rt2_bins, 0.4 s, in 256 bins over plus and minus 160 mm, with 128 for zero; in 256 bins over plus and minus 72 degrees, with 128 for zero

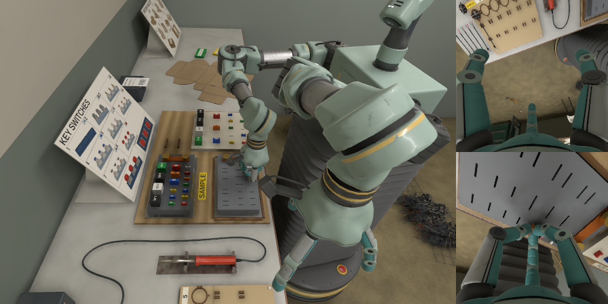R 392 43 60, 1 1 -100, -19 -98 -1, 0, tips 0 -9 144, 5 5 143, -5 5 144. L 429 439 353, 0 0 -100, 0 -100 0, 142, tips 0 82 147, 71 -41 147, -71 -41 147. Base. Camera 617 605 754, -17 -69 -70, -98 21 4

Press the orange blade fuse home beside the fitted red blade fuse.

0 128 128 124 128 128 128 167 128 128 128 128 128 128 128 128 128 128 128 128 128 128 128 0 128 128 128 128 128 128 128 128 128 128 128 128
